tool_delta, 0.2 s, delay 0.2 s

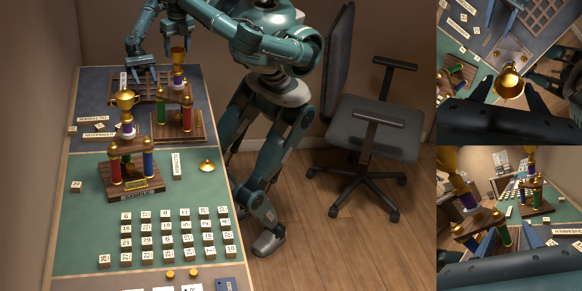R -227 1030 1745, 34 27 -90, -93 1 -36, 54. L -108 870 1693, 0 100 0, 82 0 57, 67. Base. Camera 1202, 2 60 80, 100 -4 0

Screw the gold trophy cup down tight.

R500500500 L500500500500500500494 B500500500
